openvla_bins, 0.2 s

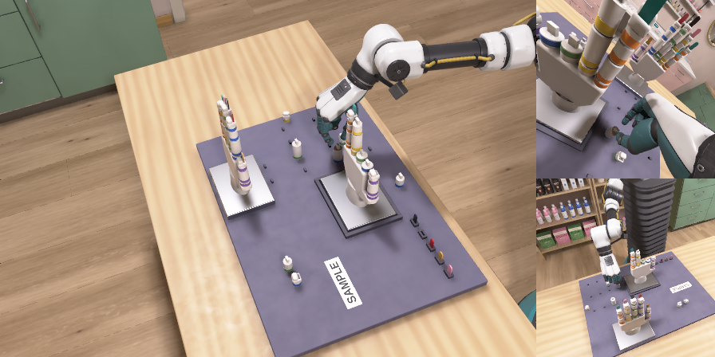R 151 -90 1180, 9 64 76, -94 30 -15, 7, tips 15 31 124, 15 62 125, 6 43 74, -10 40 66, -21 39 60. Base. Camera 1783, -9 -64 -76

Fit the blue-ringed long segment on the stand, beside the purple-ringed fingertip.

128 132 132 128 132 133 19 128 128 128 128 128 128 128 128 128 128 128 128 128 128 128 128 128 128
